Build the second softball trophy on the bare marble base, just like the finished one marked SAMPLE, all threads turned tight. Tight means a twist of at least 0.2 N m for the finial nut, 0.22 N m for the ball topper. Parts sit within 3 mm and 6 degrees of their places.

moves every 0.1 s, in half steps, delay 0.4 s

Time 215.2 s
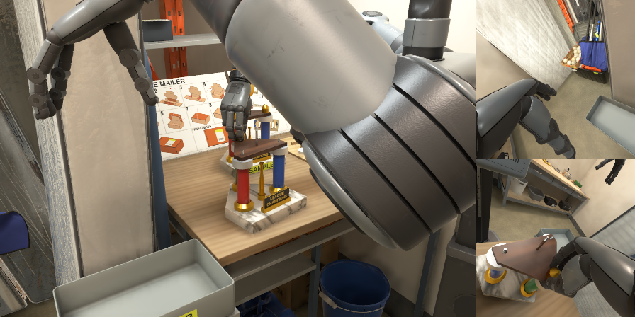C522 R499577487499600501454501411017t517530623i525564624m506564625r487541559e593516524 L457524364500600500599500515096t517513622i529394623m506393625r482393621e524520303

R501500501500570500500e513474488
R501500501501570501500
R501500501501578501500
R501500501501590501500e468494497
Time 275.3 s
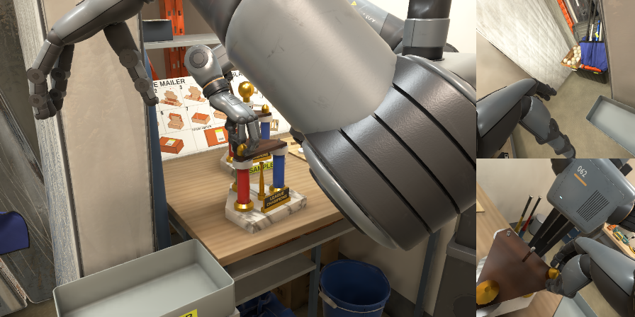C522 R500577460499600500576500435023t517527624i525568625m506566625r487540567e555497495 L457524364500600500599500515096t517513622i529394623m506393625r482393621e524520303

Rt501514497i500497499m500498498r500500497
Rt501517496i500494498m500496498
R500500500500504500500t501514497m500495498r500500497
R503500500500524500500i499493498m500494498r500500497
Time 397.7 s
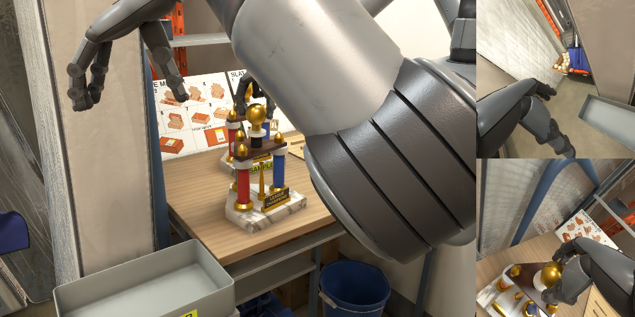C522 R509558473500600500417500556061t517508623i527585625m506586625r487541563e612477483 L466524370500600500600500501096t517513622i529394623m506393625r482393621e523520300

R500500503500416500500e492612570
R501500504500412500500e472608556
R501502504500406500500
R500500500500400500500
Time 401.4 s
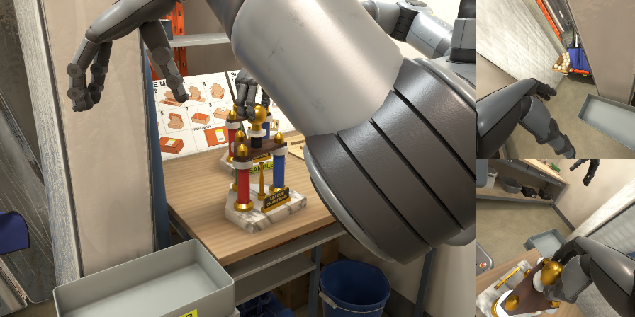C522 R509558474499600501431500427048t517515623i526579624m506579625r487541559e610510506 L466524370500600500600500501096t517513622i529394623m506393625r482393621e523520300

R499500501500584500500r500501499
R501500501500584500500
R501500501501588501500
R499500501501598501500e448462458
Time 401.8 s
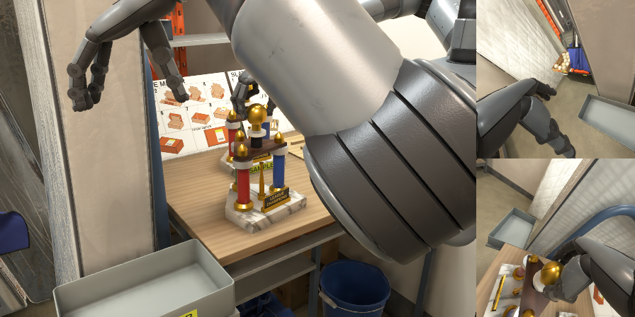C522 R509558474499600501401499485048t517515624i526579624m506579625r487542557e619496500 L466524370500600500600500501096t517513622i529394623m506393625r482393621e523520300

R499500501500604500500
R500500503500606500500e422466442
R500500503500608500500
R500500503501606501500e416486436
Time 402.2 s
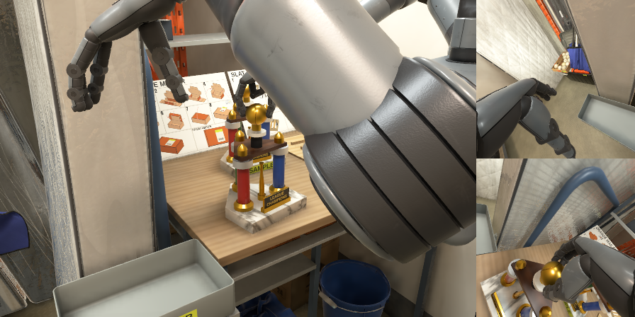C522 R509558474499600501412499547048t517514624i526579624m506579625r486543557e616486493 L466524370500600500600500501096t517513622i529394623m506393625r482393621e523520300

R501500501501596501500
R501500501500576500500
R501500501500550500500
R503500500501524499500
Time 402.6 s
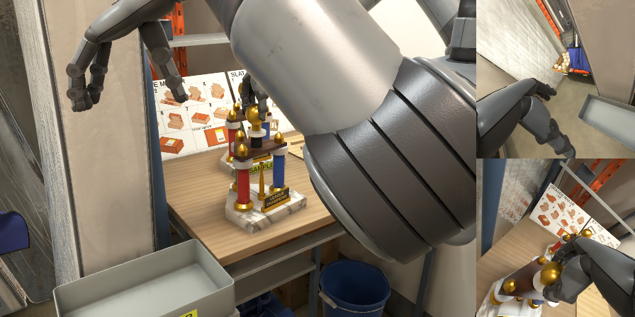C522 R509558474500600500472500596048t517514624i526578624m506578625r486543557e599479481 L466524370500600500600500501096t517513622i529394623m506393625r482393621e523520300

hold
hold
R501500501500496500500t500507499i500497500m500497499
R501500501500494500500t500503500i500499500m500499500
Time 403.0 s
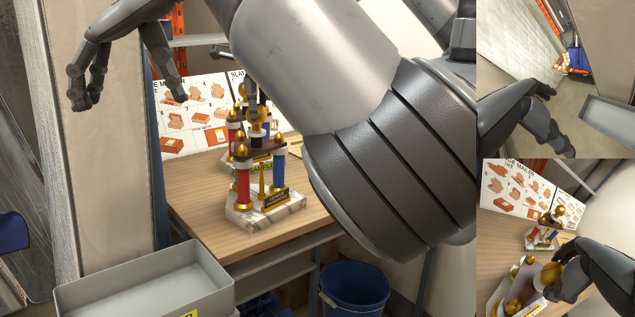C522 R509558474499600500520500598048t516513623i526578624m506578625r486543556e587480473 L466524370500600500600500501096t517513622i529394623m506393625r482393621e523520300

R503500500500488500500t500499500i500501500m500501500
R501500499500478500500t500499500i500501500
R500500500500464500500t500498500i500502500m500502500e528490512
R500500500500448500500t500498500i500502500m500503500
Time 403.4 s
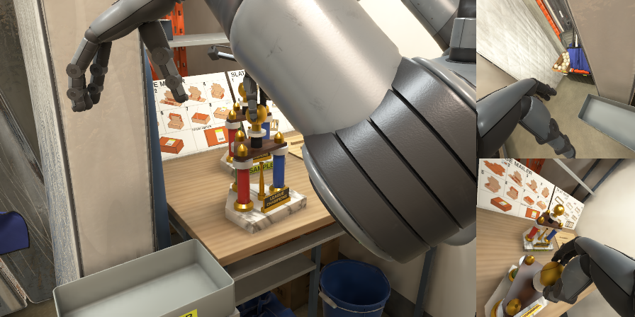C522 R509558474500600500522500598048t516513623i526578624m506578625r486543556e586480472 L466524370500600500600500501096t517513622i529394623m506393625r482393621e523520300

R501498501500426500500t500495500i500505500m500506500r500500501
R503500500499408501500t500497500r500499505e576504553
R503500500499400501500m500503500
R503500500500396500500r500499505
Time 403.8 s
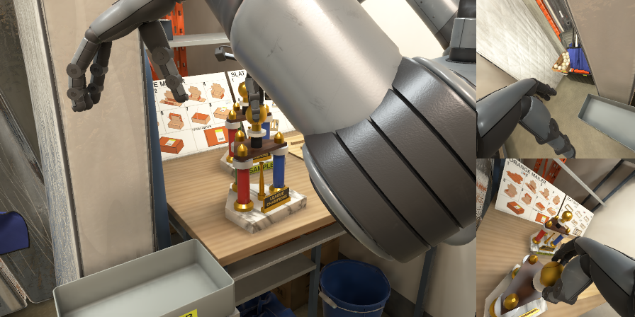C522 R509558474500600501500499600052t517511623i527580625m506580625r486543556e590479474 L466524370500600500600500501096t517513622i529394623m506393625r482393621e523520300

R501500501500396500500r500499505e576534555
R500500500497398500500r500499505
R500500500497406500500
R500500503499414501500e531532528
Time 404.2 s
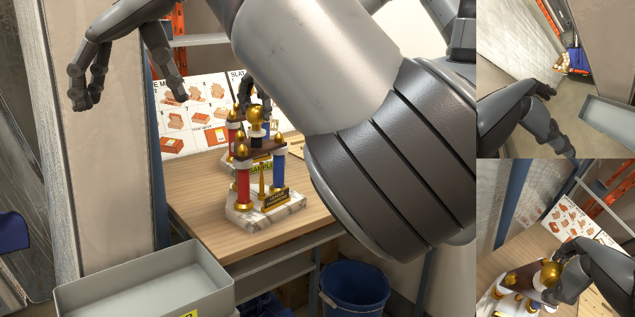C522 R509558474500600501437499578060t517508623i527584625m506585625r487542561e604480484 L466524370500600500600500501096t517513622i529394623m506393625r482393621e523520300

R500498503499418501500e517544533
R499498501500418500500e502568544
R500500503500416500500
R500500503500412500500
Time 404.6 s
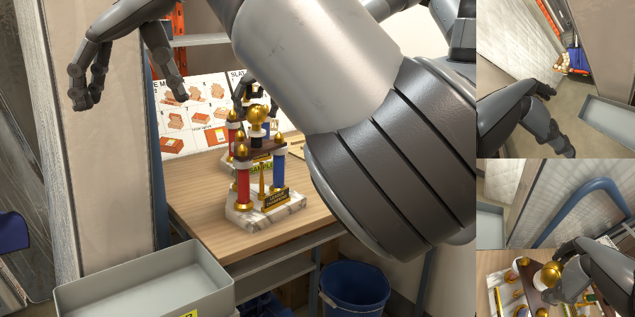C522 R509558474500600501403500523061t517508623i527585625m506585625r487541566e618488495 L466524370500600500600500501096t517513622i529394623m506393625r482393621e523520300

R500500500500408500500
R500500500499404499500
R500500500500398497500e418548500
R500502500501396499500
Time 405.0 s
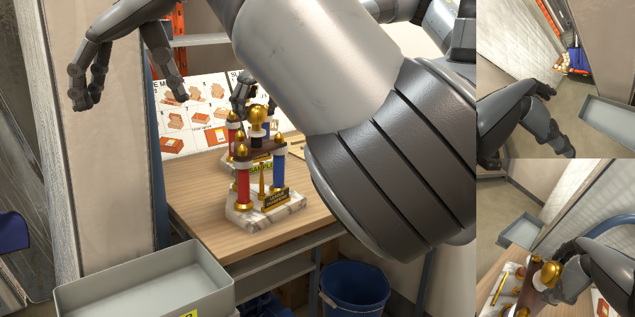C522 R509558475499600501410499456061t517508623i527585625m506585625r487541566e619500503 L466524370500600500600500501096t517513622i529394623m506393625r482393621e523520300

R499500499500396500500
R500500500500396497500e402522462
R500500500503398497500
R499500499503414497500
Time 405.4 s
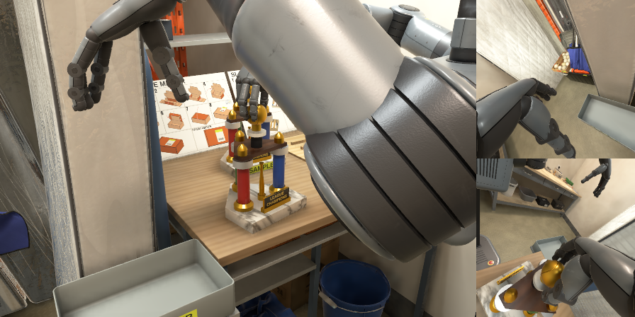C522 R509558475498600500463500407061t517508623i527585625m506585625r487541566e606513506 L466524370500600500600500501096t517513622i529394623m506393625r482393621e523520300

R500500500503432497500
R501500501501460499500
R503500500501486499500
Re500494497
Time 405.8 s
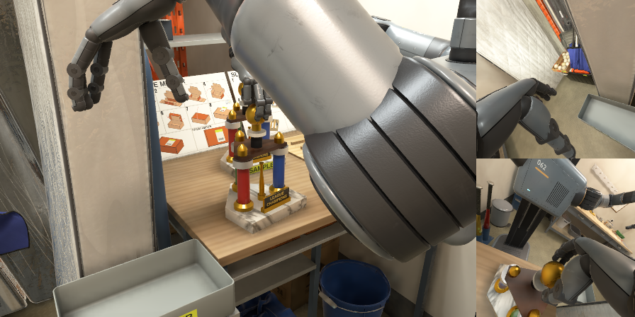C522 R509559475498600499528499404061t517508623i527585625m506585625r487541566e586519499 L466524370500600500600500501096t517513622i529394623m506393625r482393621e523520300

hold
hold
hold
hold
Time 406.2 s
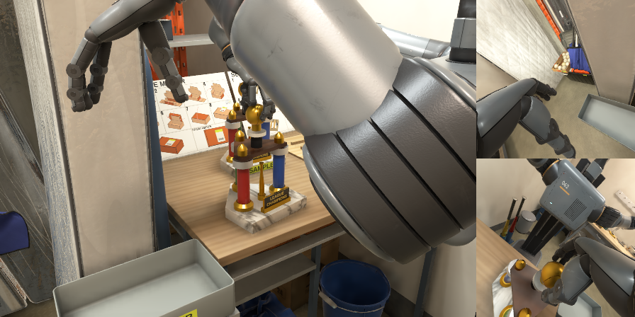C522 R510559474499600499558499418061t517508623i527585625m506585625r487541566e579521494 L466524370500600500600500501096t517513622i529394623m506393625r482393621e523520300

Rt500505500i500495500m500495500
R500500500t500506500
Ri500495500m500495500
Rt500504500i500495500m500495500
Rt500504500i500495500m500495500
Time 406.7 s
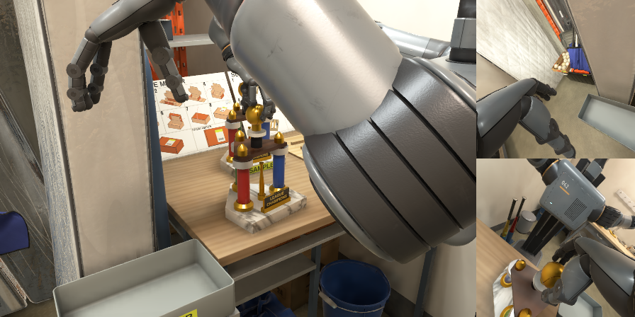C522 R510559474499600499558500418061t517508623i527585625m506585625r487541566e579520494 L466524370500600500600500501096t517513622i529394623m506393625r482393621e523520300

Rt500502500i500499500m500499499
Rt500506500i500498500m500498499r500500498
Rt501508500m500497499r500500497
R499500501500508500500
R500500500500530500500t500508499i500495499m500495499r500500497
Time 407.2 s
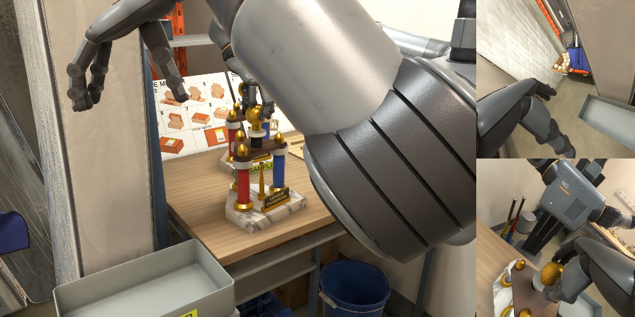C522 R510559474500600499558500418049t517513624i526578625m506579625r487541566e579520494 L466524370500600500600500501096t517513622i529394623m506393625r482393621e523520300

R500500500500556500500r500500497e543494529
R500500500501582501500
R500500500501598501500r500500497e587482545
R500500500499604501500
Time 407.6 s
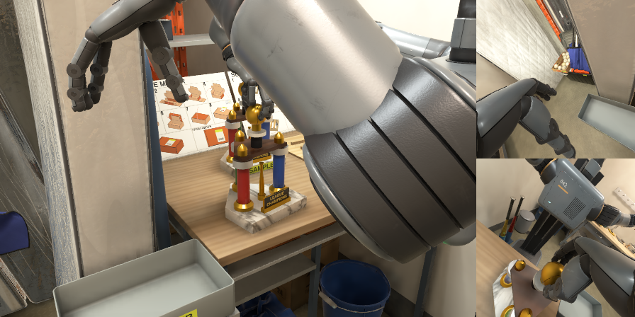C522 R509559474500600499553500415049t517515624i526579625m506580625r487541564e579520494 L466524370500600500600500501096t517513622i529394623m506393625r482393621e523520300

R499500501499606501500e601470530
R499500501499608501500r500501498
R500500503500604503500e586448502
R500500503500600503500
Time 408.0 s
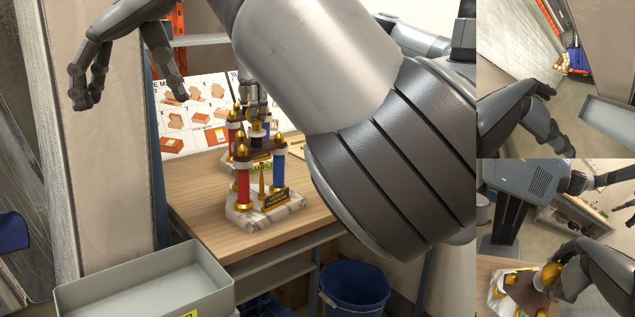C522 R510559474499600501494501400048t517515624i526579624m506579624r487541560e592517502 L466524370500600500600500501096t517513622i529394623m506393625r482393621e523520300

R499500501500594503500r500501498e553428475
R499500501499588501500e534422463
R500500503499584501500
R500500503500582500500
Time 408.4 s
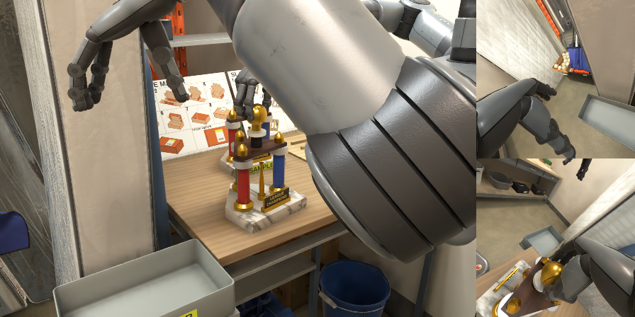C522 R509558474499600501425500434048t517515624i526579624m506580624r487542558e612509506 L466524370500600500600500501096t517513622i529394623m506393625r482393621e523520300

R500500503500586500500
R500500503501590501500
R500500503501596501500e453462461
R500500503500604500500
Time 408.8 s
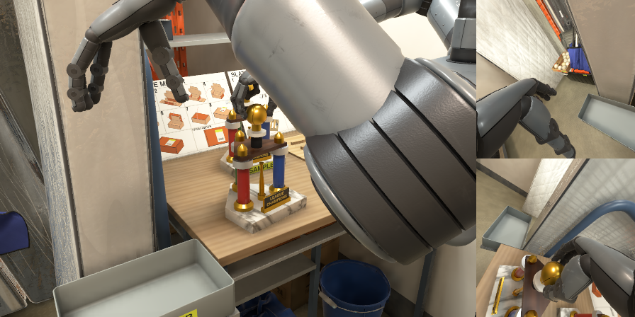C522 R509558474499600500400499492048t517514624i526579624m506579624r486543556e620494499 L466524370500600500600500501096t517513622i529394623m506393625r482393621e523520300

R500500503500606500500e424464445
R500500503501606501500
R500500503501606501500e415482437
R500500503500602500500
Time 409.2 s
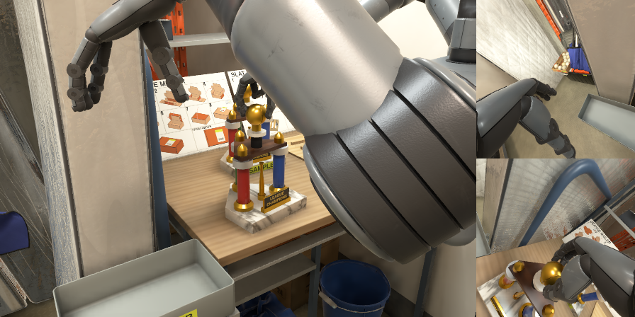C522 R509558474499600501418499557048t517514624i526579624m506579624r486543556e614486492 L466524370500600500600500501096t517513622i529394623m506393625r482393621e523520300

R501500501500586500500
R501500501500562500500
R501500501500534500500e475502479
hold
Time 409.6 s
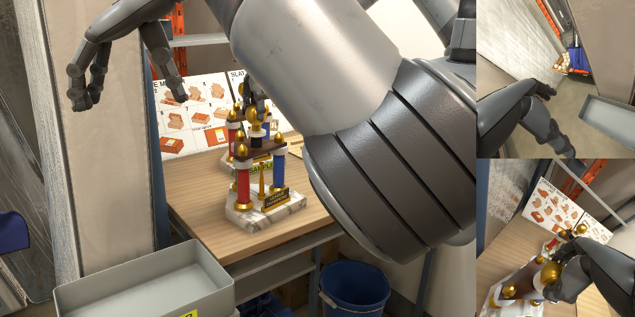C522 R509558474499600500474500597048t517513623i526578624m506578624r486543556e597480480 L466524370500600500600500501096t517513622i529394623m506393625r482393621e523520300

R501500499
hold
Rt501507500i500498500m500498500
R501500499500498500500t500502500i500499500m500499500 L501500499
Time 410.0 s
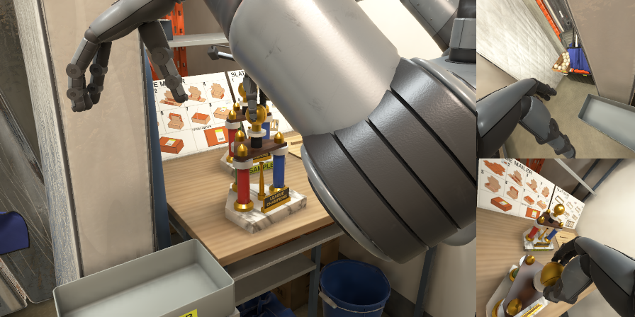C522 R508559474499600500523501597048t516514623i526578624m506578624r486543556e586481473 L466524370500600500600500501096t517513622i529394623m506393625r482393621e523520300

R500500500500494500500t500499500i500501500m500501500
R501500501500486500500t500498500i500501500m500501500
R501500501500478500500t500498500i500502500m500502500
R500500500500464500500t500498500i500502500m500503500
R501500499500450500500t500496500i500504500m500505500r500499502
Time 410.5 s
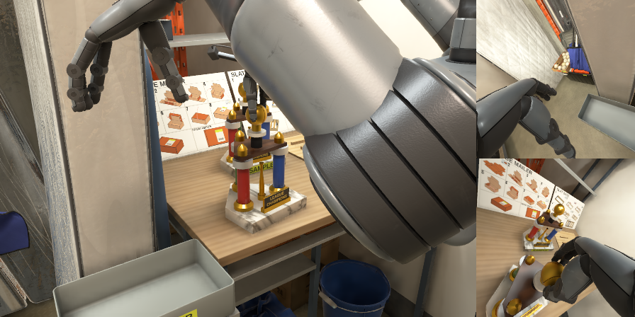C522 R509559474499600500522500598049t516513624i526579624m506579625r486543556e586481472 L466524370500600500600500501096t517513622i529394623m506393625r482393621e523520300

R503500500500428500500t500497500i500504500r500499505e557496538
R501500501500408500500r500497506 L501498501
R503500500500398500500r500498506e584514559
R504500502499398501500r500499505
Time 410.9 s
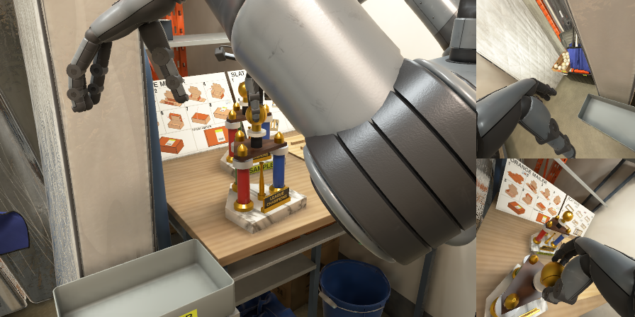C522 R508559474500600500500500600054t516511624i527581624m506582625r486542556e590480475 L466524370500600500600500501096t517513622i529394623m506393625r482393621e523520300

R501500501499398501500r500501504e578534556
R500500500500398500500
R500500500500406500500
R500498503499414501500r500500501e533530527
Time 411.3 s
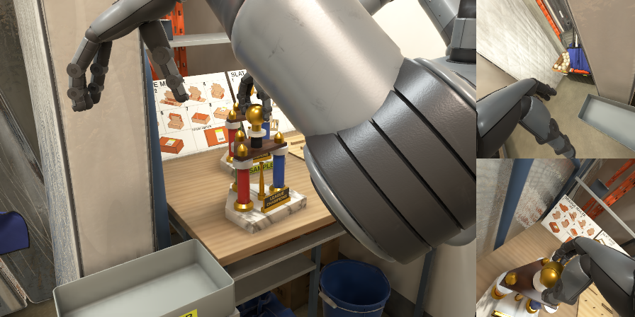C522 R509558474500600501437499577060t516508624i527584624m506585625r487540563e604481485 L466524370500600500600500501096t517513622i529394623m506393625r482393621e523520300

R500498503499418501500
R499498501499420501500e503566541
R499500501500420500500e487598553
R501502504500414497500e468600545
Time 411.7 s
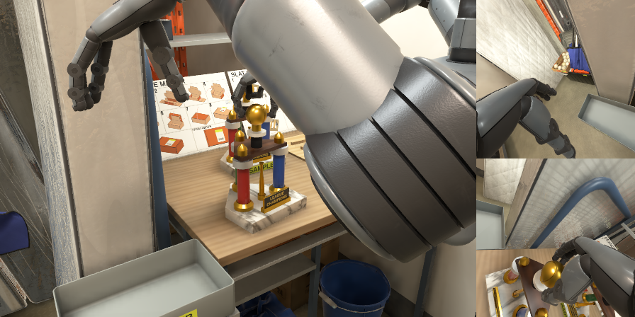C522 R509559474499600502401499516060t516508624i527584624m506585625r487541566e618489495 L466524370500600500600500501096t517513622i529394623m506393625r482393621e523520300

R500502503499406499500
R500500500500400500500
R499500499500398500500e418548497
R499500499501396499500
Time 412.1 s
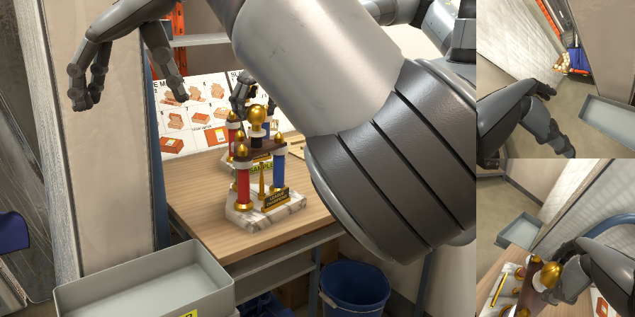C522 R509558474498600501410499457060t516508624i527584624m506585625r487540567e619502503 L466524370500600500600500501096t517513622i529394623m506393625r482393621e523520300

R500500500501394499500e401526472
R500500500501396499500
R500500500503398497500e407500450
R500502500503412497500
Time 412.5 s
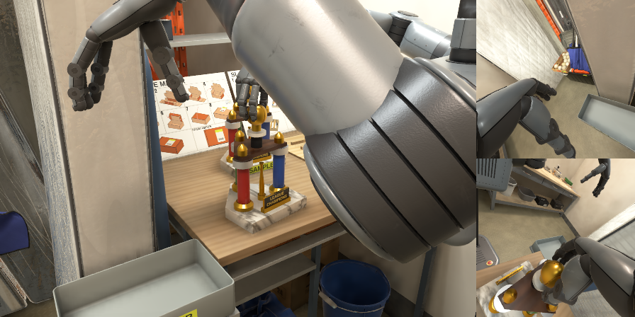C522 R509559475498600500462499407060t516508624i527584624m506585625r487540567e606517507 L466524370500600500600500501096t517513622i529394623m506393625r482393621e523520300

R500498500503432497500
R500498500503460497500e467492473
hold
L501500501
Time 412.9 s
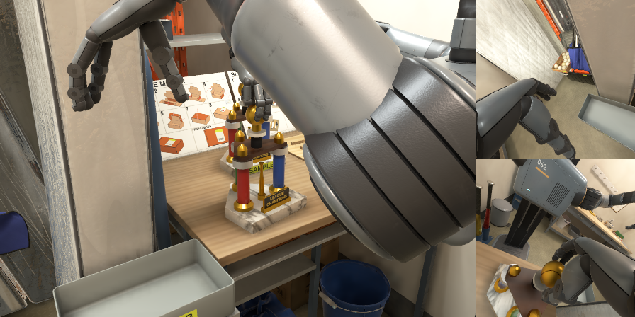C522 R509559475498600498536499407060t516508624i527584624m506585625r487540567e586521499 L466524370500600500600500501096t517513622i529394623m506393625r482393621e523520300

hold
Rt501502500i500498500m500498500
Rt501505500i499494500m500495500
hold
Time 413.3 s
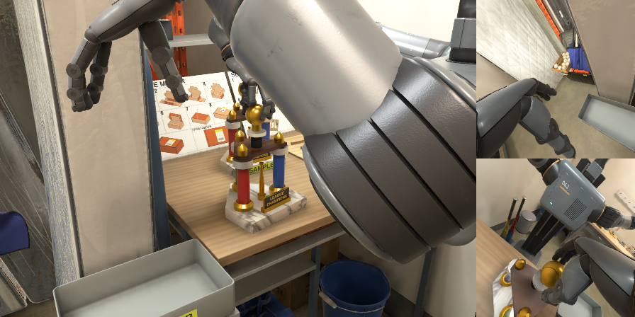C522 R509559474499600499558499418060t516508624i527584624m506585625r487540567e578520494 L466524370500600500600500501096t517513622i529394623m506393625r482393621e523520300

Rt500505500i499495500m500495500
Rt500504500i500500501m500499500
Rt500504500i500501500m500501500
Rt500501500i500499500m500499500
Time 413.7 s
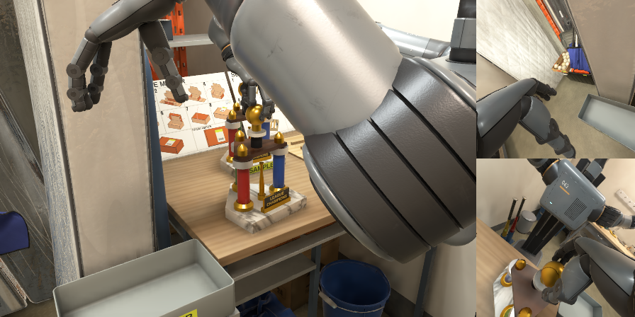C522 R509559475499600499558500418054t517511624i527581624m506582625r487540567e578520494 L466524370500600500600500501096t517513622i529394623m506393625r482393621e523520300

Rt500504499i500495499m500496499r500500498
Rt500506499i500494499m500494499r500500497
R501500499500518500500
R501500499500544500500t500507500i500495500r500500497
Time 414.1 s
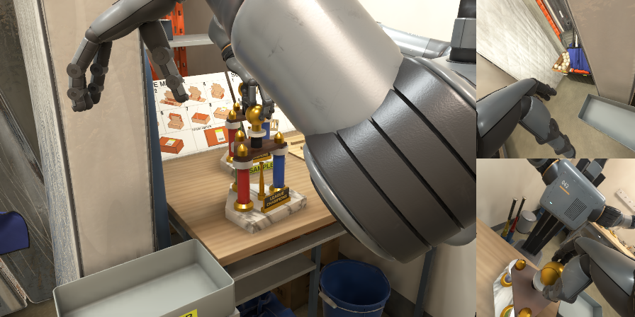C522 R509559475499600499558500418050t517514624i527581625m506581625r487540567e578520494 L466524370500600500600500501096t517513622i529394623m506393625r482393621e523520300

R501500501500570500500r500500497
R501500501501592501500e580490546
R500502500500604503500r500500497
R500502500499606501500e600474535
R500502503499606501500
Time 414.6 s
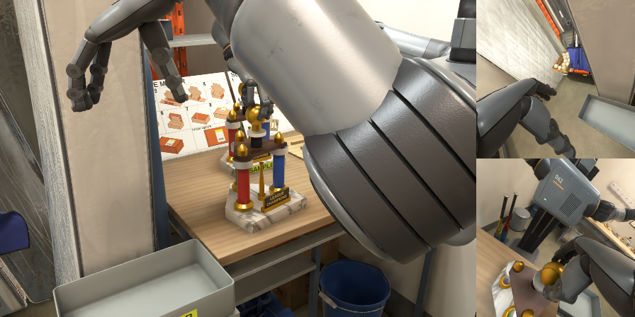C522 R509559474500600500549500413048t517514623i526579624m506579624r487540564e582520496 L466524370500600500600500501096t517513622i529394623m506393625r482393621e523520300

R499502501499606501500t501507499r500501497
R499502501499602501500e581442496
R499502501500598503500
R499502501501594501500e546424471
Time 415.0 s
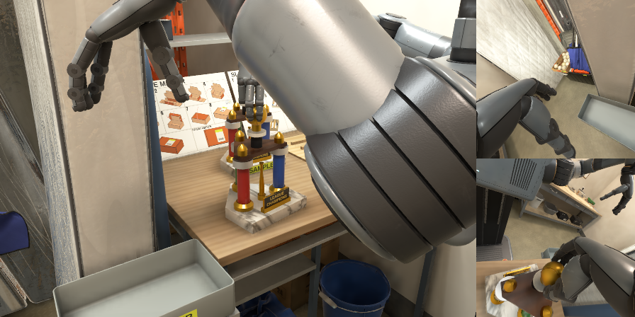C522 R510559474499600501474500404048t516514624i526579625m506580624r487541560e600517505 L466524370500600500600500501096t517513622i529394623m506393625r482393621e523520300

R500502503500586500500r500501499
R500502503499582501500
R500502503499584501500
R501502501500588500500e477462472
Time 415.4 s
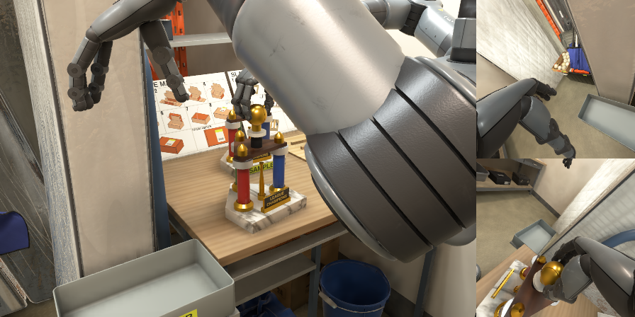C522 R509559474499600501414500449048t517514623i526579625m506579624r487542557e616505505 L466524370500600500600500501096t517513622i529394623m506393625r482393621e523520300

R499502501500594500500
R499502501500602500500e441462462
R500500503501606501500
R500502503501606501500e417468446
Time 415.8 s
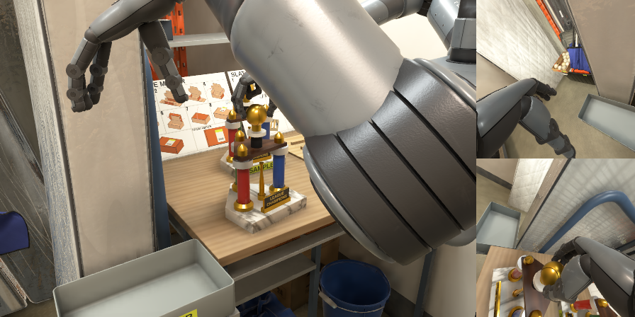C522 R509558474499600501400499509048t517515623i526579625m506579624r486542556e619493499 L466524370500600500600500501096t517513622i529394623m506393625r482393621e523520300

R500502503500606500500
R500500503500606500500e413488438
R501500501500592500500
R501502501501572499500e445496450
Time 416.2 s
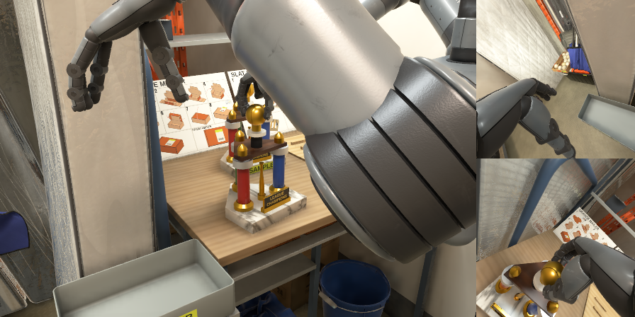C522 R509558474499600500432499574048t517514623i526579625m506579624r486542556e608485491 L466524370500600500600500501096t517513622i529394623m506393625r482393621e523520300

R501500501501544499500
R503500500500518500500
hold
R501500501500500500500
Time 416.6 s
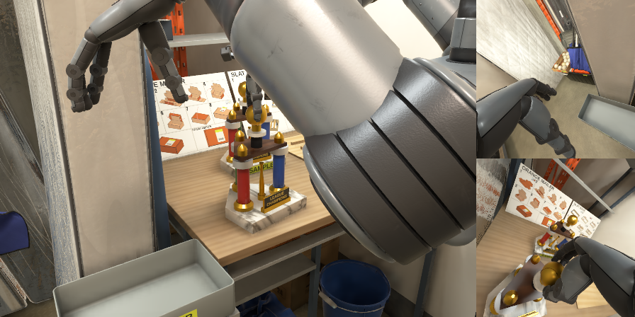C522 R509559474499600500502500600048t517514623i526578625m506579624r486542556e591482479 L466524370500600500600500501096t517513622i529394623m506393625r482393621e523520300

hold
hold
R501500501500498500500t500504500i500498500m500499500
R501500501500496500500t500499500i500501500m500501500
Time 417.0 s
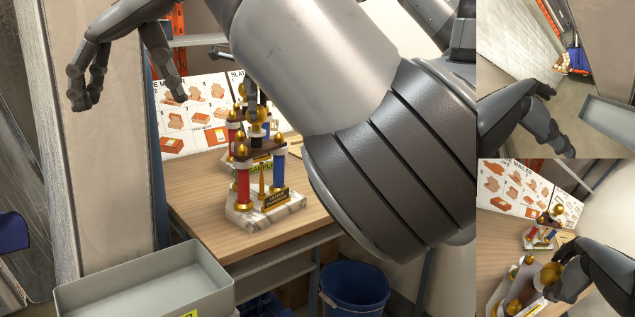C522 R509559474499600500522500597048t517514623i526578625m506579624r486542556e586482474 L466524370500600500600500501096t517513622i529394623m506393625r482393621e523520300

R503500500500490500500
R501502499500482500500t500498500i500502500m500502500
R500500500500470500500t500498500i500502500m500503500
R500500500500456500500t500497500i500503500m500504500e532492517
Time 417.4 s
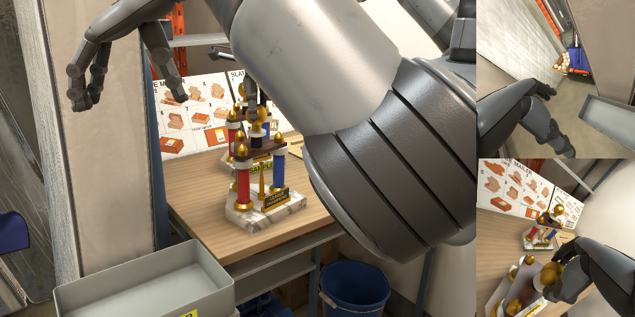C522 R509559474499600500522500598049t517513623i526578625m506579624r486542556e586482474 L466524370500600500600500501096t517513622i529394623m506393625r482393621e523520300

R500500500500436500500t500497500i500505500m500504500r500499504
R501500501500414500500r500499505
R503500500500402500500r500499505e581512558
R503500500500398500500r500499506
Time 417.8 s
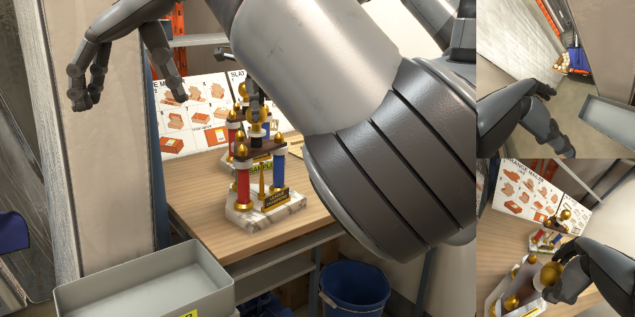C522 R509559474500600500504500600054t517511623i527581625m506581624r486542556e589482476 L466524370500600500600500501096t517513622i529394623m506393625r482393621e523520300

R503500500499396501500r500499505e583530554
R500500500497396500500r500499504
R500498500500402500500
R500500503500410500500r500500501
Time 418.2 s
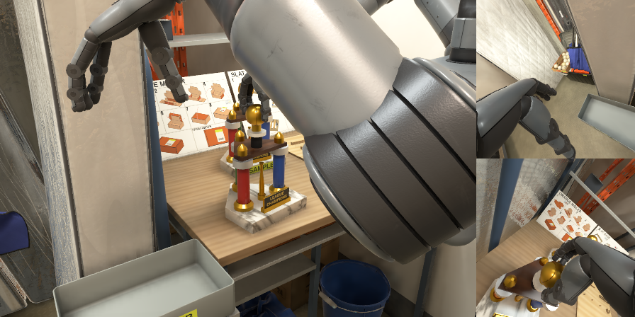C522 R509559474500600501443499582060t517508623i527585625m506584624r487541561e602482485 L466524370500600500600500501096t517513622i529394623m506393625r482393621e523520300

R500500503497414500500
R499498501497416500500e507554534
R497498500499416501500e493582545
R501500501500412500500e473598544
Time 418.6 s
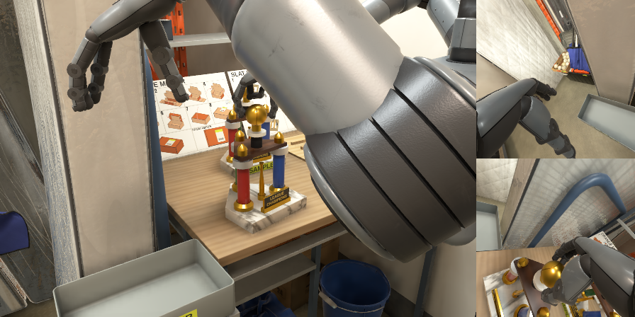C522 R509559474499600502402499521060t517508623i527585625m506585624r487540566e617489496 L466524370500600500600500501096t517513622i529394623m506393625r482393621e523520300

R503500503501406499500
R500500503500402500500
R499500499499398499500
R499500499500396497500e407536485
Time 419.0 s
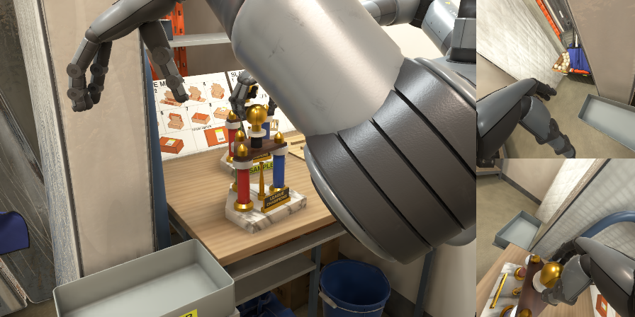C522 R509559474499600501409499460060t517508623i527585625m506585624r487540566e619502503 L466524370500600500600500501096t517513622i529394623m506393625r482393621e523520300

R500500500501396499500
R500500500501396499500
R500502500503396497500e403502451
R500502500503410497500
